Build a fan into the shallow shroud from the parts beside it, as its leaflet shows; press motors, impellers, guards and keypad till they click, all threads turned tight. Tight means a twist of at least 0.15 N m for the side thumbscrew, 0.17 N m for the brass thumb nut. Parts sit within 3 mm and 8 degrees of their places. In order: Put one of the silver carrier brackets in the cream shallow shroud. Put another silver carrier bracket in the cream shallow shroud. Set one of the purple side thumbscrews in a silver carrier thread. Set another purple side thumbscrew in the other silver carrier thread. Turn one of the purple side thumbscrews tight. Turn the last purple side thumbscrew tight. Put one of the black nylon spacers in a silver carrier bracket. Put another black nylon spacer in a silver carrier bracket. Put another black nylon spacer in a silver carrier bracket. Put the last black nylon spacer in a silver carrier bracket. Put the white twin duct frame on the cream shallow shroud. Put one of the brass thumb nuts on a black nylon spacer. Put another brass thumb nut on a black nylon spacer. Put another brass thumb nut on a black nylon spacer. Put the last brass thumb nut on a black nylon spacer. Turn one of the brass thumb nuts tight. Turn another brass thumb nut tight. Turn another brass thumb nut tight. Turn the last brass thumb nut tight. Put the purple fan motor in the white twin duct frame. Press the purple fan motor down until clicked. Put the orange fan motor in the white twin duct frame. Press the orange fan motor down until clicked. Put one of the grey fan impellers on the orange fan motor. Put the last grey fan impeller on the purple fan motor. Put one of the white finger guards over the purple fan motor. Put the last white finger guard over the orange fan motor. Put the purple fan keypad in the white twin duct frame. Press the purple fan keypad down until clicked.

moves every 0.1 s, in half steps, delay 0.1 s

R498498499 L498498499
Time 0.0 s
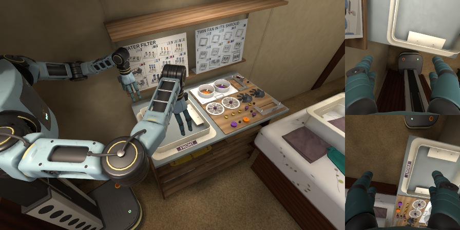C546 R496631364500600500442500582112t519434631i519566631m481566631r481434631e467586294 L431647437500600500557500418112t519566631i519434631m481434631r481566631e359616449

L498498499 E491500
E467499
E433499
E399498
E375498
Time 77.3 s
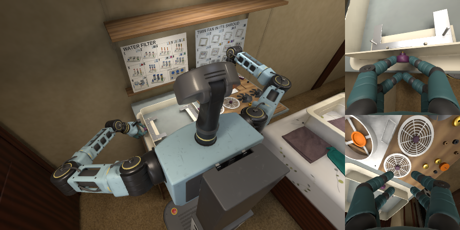C546 R575667465490598485583500444033t519476631i519524631m481524631r481476631e616627407 L440702409544575550538535414019t519518631i519483631m481494628r481507628e397645311

L501498498585500537500t500495498i500508497m500502499r500498499
L503496497574502531500t500499500i500499500m500499500r500499500
L505498497554504521500t500502500i500498500m500498500r500502500
L503498497534502512500t500504500i500496500m500496500r500504500
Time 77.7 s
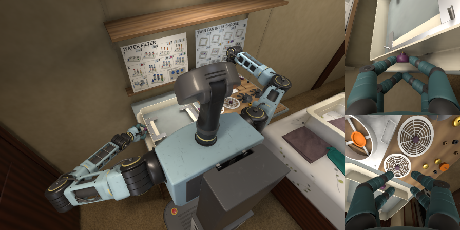C546 R575667465490598485583500444033t519476631i519524631m481524631r481476631e616627407 L440701410530552580526576441021t519519631i519482631m481493628r481507628e397647299

Lt500506500i500494500m500490501r500510501
L499498496504500501500m500488502r500512502
L499500497t500501500i500498500m500489503r500511503
L499500497498500499500m500493502
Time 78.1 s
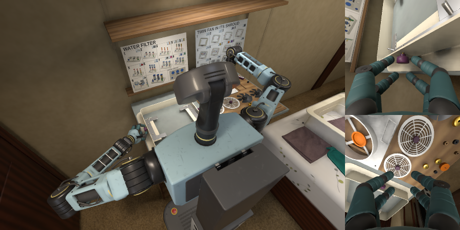C546 R575667465490598485583500444033t519476631i519524631m481524631r481476631e616627407 L440700410529545585523583448032t519525631i519476631m481483629r481517629e399651295

Lm500496501r500504501
hold
Lm500498500r500502500
hold
R499496498i500499500 L499498496
R488480492503492503500t500504499i500494498m500495499r500506499 L491492483
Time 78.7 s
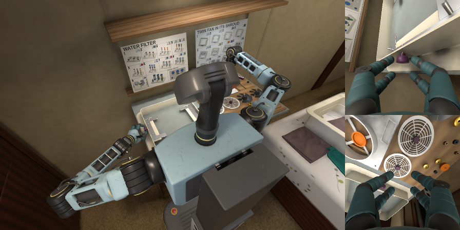C546 R575667465490598485583500444033t519476631i519524631m481524631r481476631e616627407 L440701410529545584523582448031t519524631i519476631m481477631r481523631e399650296

R474464484506480506500t500500501i500499500m500500501r500500501 L485480466499500498500
R460452475515458513500t500503499i500495499m500495499r500505499 L488460450492502493500
R454452471521440519500t500499501i500502501m500501501r500499501 L498444445485504487500
R458462474525434520500r500499500 L503446455475506480500
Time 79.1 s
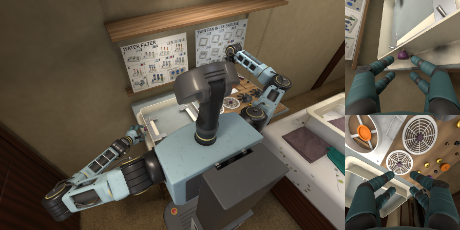C546 R571662463488598487588504452028t519477631i519521630m481522631r481478631e616627406 L438698406530546584524581447031t519524631i519476631m481477631r481523631e398645292

R467476479524438518500 L506456466468508475500
R474486484522444515500m500501500 L508464475463510472500
R474492484526440516500 L506466481454512467500
R469494480532430518500 L504466487439512460500
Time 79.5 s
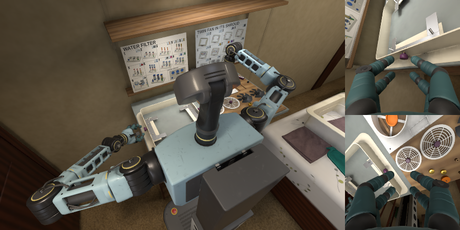C546 R565657460481598496598519489030t519476632i519523631m481523631r481477631e619626403 L438690399538555574531568434031t519524631i519476631m481477631r481523631e397635289

R467498477541420517500 L502470492423512457500
R465502479545414516500 L500476500413512456500
R467506479548412513500 L498486508407510463500
R467512479551412510500 L495494515405508469500
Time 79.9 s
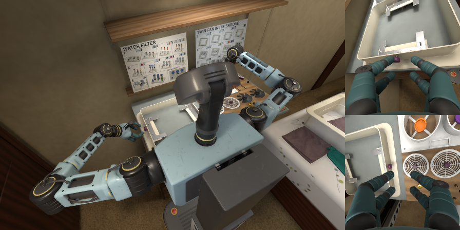C546 R559657457471596506590525536030t519476632i519523631m481523631r481477631e623626398 L439686397557568546538528412031t519524631i519476631m481477631r481523631e395636297

R469518480555414506500 L492506525402508478500
R469524480557414505500 L490516532402508485500
R470530480558416501500 L489530543408508493500
R470536480561418498500 L488542553418506500500
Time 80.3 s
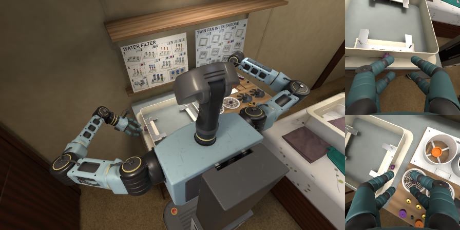C546 R553660454461590517558510581030t519476632i519523631m481523631r481477631e628626392 L438686400571571504534471410031t519524631i519476631m481477631r481523631e398640321

R470544480564420495500 L492550552438506504500
R471552479567422493500 L499550544461504505500
R473568479568424490500 L504540526480502504500
R471586479569428488500 L505526512
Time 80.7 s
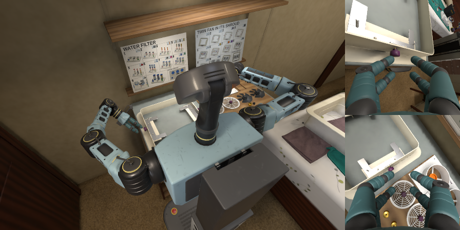C546 R548667451452583529515475596030t519476632i519523631m481523631r481477631e632625385 L436694408572565474530438427031t519524631i519476631m481477631r481523631e413643348

R473602479565436486500e505508491
R478614485554450489500
R483610488536466492500
R487596496520480496500
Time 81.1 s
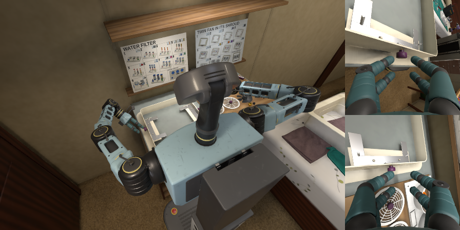C546 R543682449444573538477442578030t519477632i519523631m481523631r481477631e633625382 L436697410571565471530436430031t519524631i519476631m481477631r481523631e418644353

R488568498
R494536500
hold
R499502498501500498500
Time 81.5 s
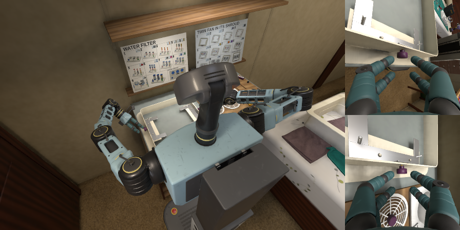C546 R541696449441571539470436570030t519476632i519523631m481523631r481477631e631628386 L436697410570565471530436430031t519524631i519476631m481477631r481523631e418644353

hold
hold
hold
R493508504 L511508491
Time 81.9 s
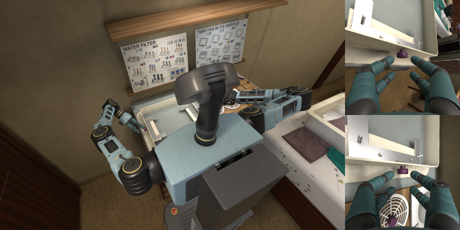C546 R541696449442571540469436570030t519476632i519523631m481523631r481477631e631628386 L436697410570565471530436430031t519524631i519476631m481477631r481523631e418644353

R484518510t500506499i500495500m500495500r500505500 L521518488t500494500i500505500m500504500r500496500
R481524513 L526522485
R484522512t500506500i500495500m500495500 L523520488t500494500i500505500m500504500r500496500
R490512505498502499500t500501500i500499500m500499500r500501500 L516512490502500501500i500504500m500504500r500496500
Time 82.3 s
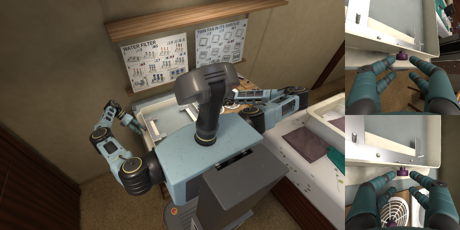C546 R539698450442571539469436570023t519481631i519520631m481520631r481480631e630630389 L439699409570565471530436429024t519519631i519480631m481479631r481521631e416646351

R494504500492502498500t500504499i500493498m500493498r500506498 L508504494508500502500t500497499i500505499m500504499r500496499
R496498499480502492500t500510496i500484494m500486495r500514495 L504498495520500508500t500491496i500513495m500511496r500489496
R494494498465500485500t500514494i500478490m500480491r500520491 L503496497537500516500t500487494i500521491m500517492r500483492e448480444
R494492498443500474500i500478491m500485493r500515493 L503494497559500525500t500487495i500522491m500516493r500484493
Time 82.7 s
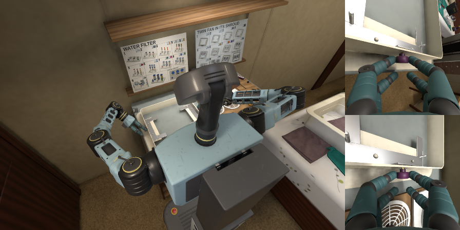C546 R538700451443574537469439573020t518483631i519519631m481513629r481486629e628631391 L441701408569567474532439427020t519517631i519481631m481485630r481515630e413646348

R494492500422500468500t500514495i500478491r500509496e437514581 L503492497578500532500t500486495i500523490
R494494500405500460500e407518603 L504492495593500539500
R495494503398498458500 L506492494602500542500
R495498503398498458500 L504494493602500542500t500487495
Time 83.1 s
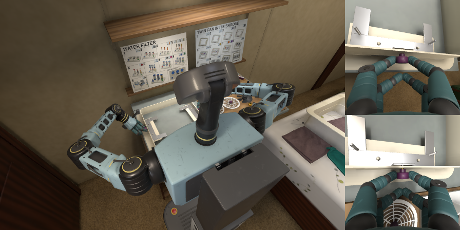C546 R538700451458591504462478590018t518483630i519518631m481506626r481494626e620633402 L441701408555584504539479411019t519516630i519481631m481494626r481506626e401641331

R496500505404498460500 L504496495597502538500
R497502503418500466500 L501498496582502532500
R498504501435500472500t500510496i500483494m500494497r500506497 L501500496566504524500t500490497i500517494m500505498r500495498
R498504499458500481500t500504499i500495498m500498499r500502499 L501500496543502515500t500496499i500506498m500502499r500498499
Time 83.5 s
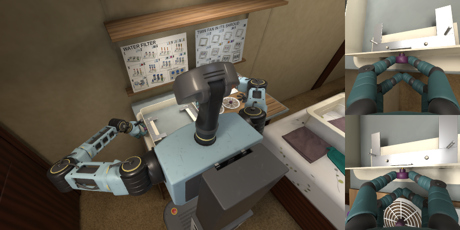C546 R538700451479585452463538585018t518483631i519518631m481506626r481494626e596638418 L440701409534579551537539416019t519516630i519482631m481494626r481506626e396640311

R501502498476500489500t500499500i500501500m500501500r500499500 L501498496525502508500t500501500i500499500m500499500r500501500
R501500496493500496500t500497500i500504500m500503500r500497500 L503498497506500502500t500503500i500497500m500497500r500503500
R502500494508500500500t500496499i500505500m500504500r500495500 L503496497493500496500t500504499i500496499m500495500r500505500
R500496494529500509500t500497500 L505494497472500489500m500496500r500504500
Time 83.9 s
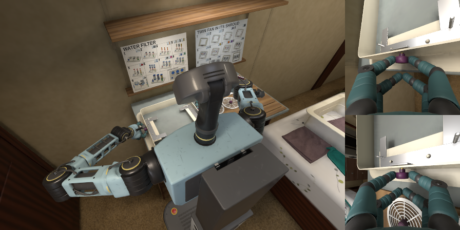C546 R538700451486576437467557576023t518481631i519520631m481507627r481492627e584640422 L440701409529570565533557424023t519518631i519479631m481492626r481508626e396641305

R500492494550500520500i500501500m500507501r500494501 L504492499450500480500t500502500i500499500m500494502r500506502
R501490490580500533500m500509503r500492503 L504492501420500467500m500492503r500508503
R502490488604500544500m500510503r500491503 L504494501396500456500t500502501m500491504r500509504
R504492487620500552500i500500501m500508503r500492503 L504496501380500448500m500492503r500508503
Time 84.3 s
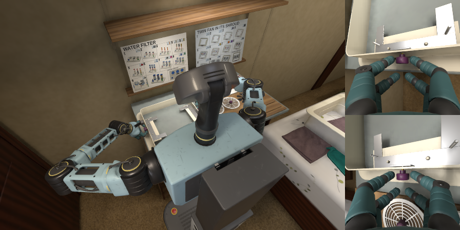C546 R537700451476590464462525589029t518478631i519522631m481516628r481485628e606636413 L440701409539583541539525411028t519522631i519477631m481485628r481515628e397640317

R504494489624500553500t500499500 L502496501379502446500
R503498490609500548500m500503501r500497501 L499500502393502452500m500496501r500503501
R502500494586498539500t500504500i500495500m500497501r500503501 L498502499413500463500t500495500i500505500m500503501r500496501
R502502494556496528500i500494500 L499504498443500476500r500496500
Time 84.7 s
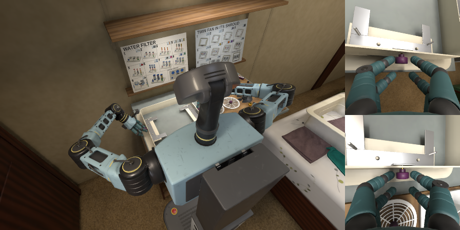C546 R537700451453586520464461585030t518477631i519523631m481521630r481479630e624633398 L441700408562578491537461416029t519523631i519477631m481479631r481521631e405643338

R501502496533496516500t500504500m500496500 L499504496466500487500t500495500i500505500m500505500r500495500
R501500496512498508500t500501500i500498499m500499500r500501500 L501504496489500496500t500499499i500502499m500502499r500498499
R499498496498500499500t500505498i500490496m500492497r500508497 L501502496501500503500t500495498i500510497m500509497r500491497
R499496496481500492500t500510497i500482493m500485494r500515494 L501500496520500510500t500490496i500518493m500516493r500484493e469482472
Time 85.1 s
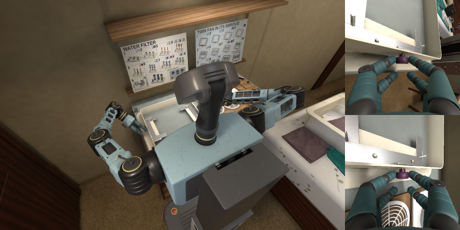C546 R537700451442572539469436571022t518481631i519519632m481518631r481482631e628631391 L441700408571565472530436429022t519519631i519481631m481483631r481517631e415646350

R497494497463500484500t500513495i500479491m500481492r500519492 L501496496536500518500t500487495i500520492m500518492r500482492
R496492499443500476500m500487494r500513494 L502494494559500526500t500486495i500520492m500514494r500486494
R494490498422500468500t500514495i500479491m500491496r500509496e437516581 L504492495576500532500m500509496r500491496
R494492500407500461500 L504492495593500539500i500521491
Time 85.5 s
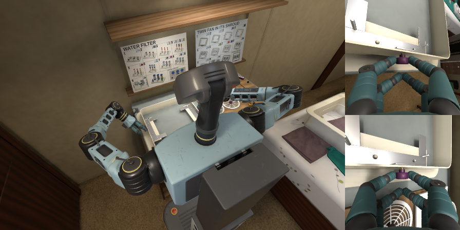C546 R538700451448582526465452581019t518482630i519517631m481506626r481494626e626632395 L441701408564575484535452419019t519517630i519482631m481494627r481506626e408642342

R495492503398500458500 L504494495602500542500
R496496505396500457500 L504496495604500543500
R496500505402500459500 L504498495599502539500
R497502503419500465500 L502498494582502532500
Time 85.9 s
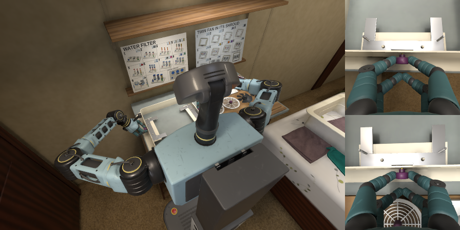C546 R538700451469592476461511591019t518482630i519517631m481506627r481494627e609635411 L441701409543585530540511409019t519516630i519482631m481494627r481506627e397639320

R497502503437500472500 L499500496564502524500
R500502500460500481500 L499502496541502515500
R502502499476500489500 L499502498524502510500
hold
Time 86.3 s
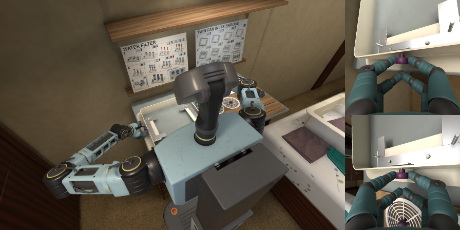C546 R537700451484578440466553578019t518482630i519517631m481506627r481494627e587640421 L440701409530572562534553422019t519517630i519482631m481494627r481506627e396640307

L501500498
R501500498
hold
hold
hold
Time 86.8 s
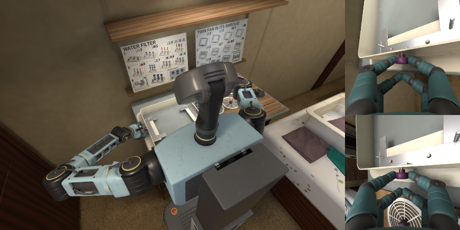C546 R538700451486576436467557575019t518482630i519517631m481506627r481494627e584641422 L440701409529570565533557425019t519516630i519482631m481494627r481506627e396640306

hold
R502500499
hold
hold
R502500499
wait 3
R503498497504500501500t500507498i500489496m500496498r500504498 L501498498498500499500t500494498i500512496m500504498r500496498
R501496496511500504500t499500500i500501500m500501500r500501500 L501498496491500495500t499500500i500501500m500499500r500499500
R502494494528500511500t500498500i500502500m500502500r500498500 L503494497473500487500t500502500i500498500m500498500r500502500
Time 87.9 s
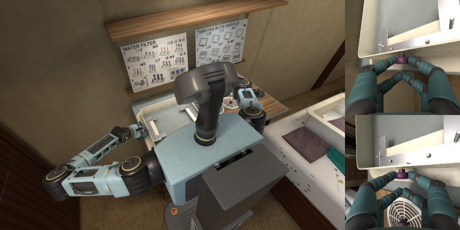C546 R538700451486576437467557576019t518482630i519517631m481506627r481494627e584641422 L440701409529570565533557424019t519517630i519482631m481494627r481506627e396640306

R500490492550500520500t500496500i500504500m500504500r500496500 L505492497450498480500t500504500i500496500m500496500r500504500
R502490488580500533500t500496500r500496500 L504492499420500467500r500504500
R500488485604500544500t500498500 L504492499396500457500
R502492486620500552500t500501500 L504494501380502448500m500492502r500508502
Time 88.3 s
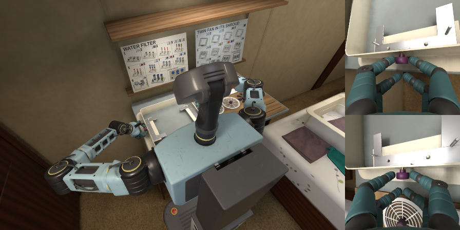C546 R538700451479588458463533587027t518478630i519521631m481510627r481491627e599638417 L440701409536581547538533414026t519520630i519478631m481490627r481509627e396639312

R502494488624500553500 L502496501379502446500t500501501m500490503r500510503
R503498490609498548500 L499498502393500453500t500501501m500490503r500510503
R502500492586496539500t500504501i500495500m500506504r500495504 L500502500415500463500t500497501i500505500m500499503r500501503
R502502494556496528500 L501504498443500476500t500496501m500501502r500499502
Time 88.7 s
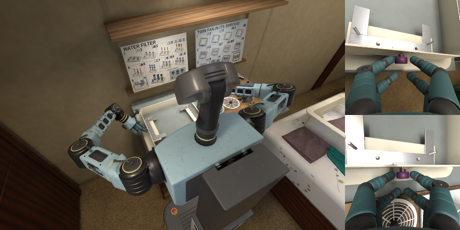C546 R538700451453586520464461585027t518479630i519522631m481511627r481489627e624633397 L441701408562578491537460416029t519522631i519477631m481482630r481518629e405642338

R501502496533498516500t500504500 L499504496466500487500t500495500i500505500m500503501r500497501
R501500496510498507500i500496499m500499500r500501500 L499504496487500496500t500498499i500505499m500503499r500497499
R499498496498500499500t500507497i500488495m500490496r500510496 L499502496503500503500t500494497i500511496m500509496r500491496
R497496497481500492500t500512495i500480491m500482492r500518492 L501500496520500510500t500489495i500519492m500516493r500484493
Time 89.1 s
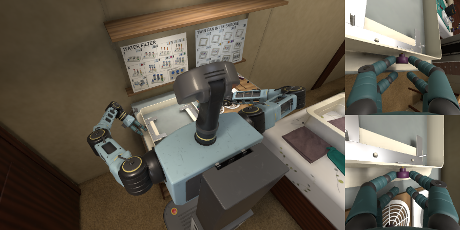C546 R538700451443572539469437571022t518482631i519520631m481516630r481485631e629631391 L441700408571565472531436429022t519518631i519480632m481483631r481516631e415645350

R497494497465500485500t500512495i500479491m500484493r500516492 L502498494536500518500t500487495i500521491m500517492r500483492e448478446
R496492499441500475500t500514495i500479491m500488495r500512495 L502496494559500526500t500487495i500521491m500513494r500487494
R494490498422500468500m500490496e437516581 L504494495578500532500m500509496r500491496
R494492500405500462500e407518603 L504494495593500539500i500522491
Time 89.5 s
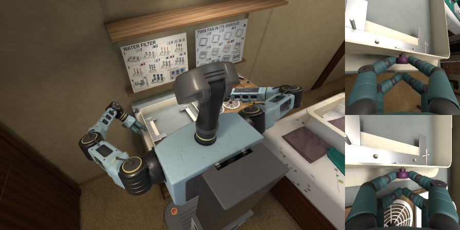C546 R538700451449582526465452581019t518483631i519518630m481506627r481494627e626632395 L441701408564575484536452420019t519517630i519482631m481494627r481506626e407642342

R495492503398500458500i500480492r500510495 L504494495602500542500
R496496505398500458500t500512495i500481493m500492496r500508496 L504496495604500543500
R496498505404498460500t500511496i500483494m500493497r500507497 L502498494599502539500
R497502503418500466500t500510496i500484494m500494497r500505497 L501498496582502532500
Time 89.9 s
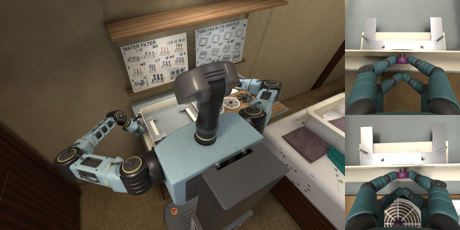C546 R538700451469592476461511591019t518483631i519518630m481506627r481494628e609635411 L441701409543585530540511409019t519517630i519482631m481494627r481505627e397638320

R499502504437500472500t500507497i500488496m500496498r500504498 L499500498566502524500t500491497i500517494m500507497r500494497
R500504500460500481500t500503499i500496499m500499499r500502499 L499500498543502515500t500497499i500506498m500502499r500498499
R502502499478500489500t500499500i500501500m500501500r500499500 L501500498524502510500t500501500i500499500m500499500r500501500
R501500496493500496500t500497500i500503500m500503500r500497500 L501498498508500502500t500503500i500497500m500497500r500503500
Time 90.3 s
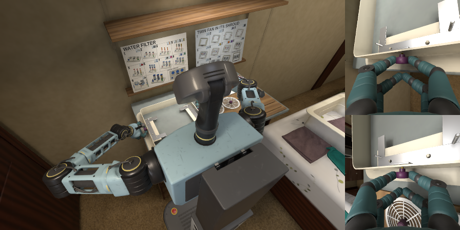C546 R538700451484578440466553578020t518482631i519518631m481507628r481494628e587640421 L440701409530572562534553422020t519517630i519481631m481494627r481506627e396639307

R501498496506500500500t500495500i500505500m500505500r500495500 L501496498494500498500t500504500i500496500m500496500r500504500
R499496496529500509500t500495500i500506500m500511502r500489502 L503494497472500489500
R500492494550500520500t500498500i500504500m500512502r500488502 L507490498450500480500t500501500i500499500m500493501r500508501
R501490490580500533500i500500501m500510502r500490502 L508492500420500467500t500501501m500491503r500510503
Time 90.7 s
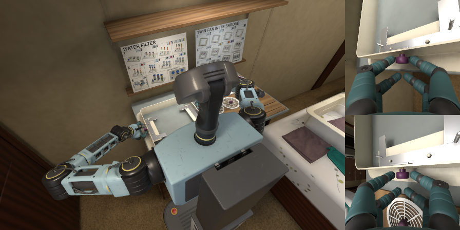C546 R538700451485579441466552578029t518477631i519523631m481512628r481489628e588640421 L440701409531573562534552422028t519521630i519477631m481490627r481509627e396639307

R502490488604500544500i500498500m500506502r500493502 L508492502396500456500m500491503r500510503
R504492487620500552500m500504501 L504496501380500448500t500501501m500492503r500508503
R504496489624500553500i500499500m500502501 L502496501379500446500
R503498490609500548500 L498500499393502452500r500503501
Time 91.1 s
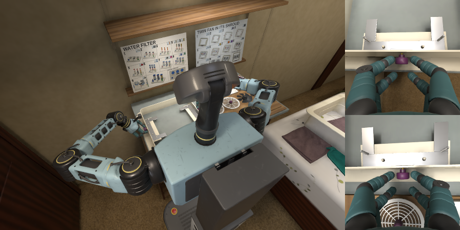C546 R538700451466593488461497592030t518477631i519523631m481522631r481478631e614635408 L441701409549585519541497409029t519522631i519477631m481481630r481520630e399639325

R502500492586498539500t501504500i500495500m500496500r500505500 L498502499416500461500t500495500i500505500m500504500r500496500
R502500494556496528500 L499504498443500476500
R501502496533496516500t500504500i500495500m500495500r500505500 L499504496466500487500t500495500i500500499m500505500r500495500
R499500496513498506500t500499500i500499500m500498500r500501500 L499504496487500496500t500499499i500503499m500502499r500498499
